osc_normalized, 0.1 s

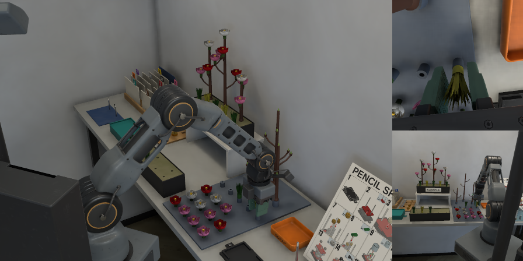R 433 -313 850, 0 0 -100, -60 -80 0, 27. Camera -777 -683 1816, 79 37 -48, 41 -91 -3

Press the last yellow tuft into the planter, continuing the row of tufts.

[-0.001, 0.000, 0.004, 0.000, 0.000, 0.000, 1.00]
